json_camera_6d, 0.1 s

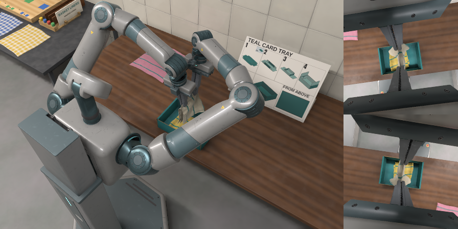R 102 -103 1432, -8 75 66, -81 -43 39, 3. L 53 -50 1390, 15 50 85, 81 43 -39, 3. Base. Camera 1257, -4 -64 -77
{"right": {"position": [0.102, -0.103, 1.432], "rotation": [-0.580, 0.505, -0.639, -0.811, -0.431, 0.395], "gripper": 0.003}, "left": {"position": [0.053, -0.050, 1.390], "rotation": [0.562, -0.751, 0.347, 0.814, 0.427, -0.393], "gripper": 0.003}, "base": [0.000, 0.000, 0.000]}

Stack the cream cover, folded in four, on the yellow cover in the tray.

{"right": {"position": [0.126, -0.086, 1.420], "rotation": [-0.580, 0.505, -0.639, -0.811, -0.429, 0.398], "gripper": 0.004}, "left": {"position": [0.077, -0.033, 1.378], "rotation": [0.562, -0.752, 0.346, 0.813, 0.425, -0.397], "gripper": 0.005}, "base": [0.000, 0.000, 0.000]}
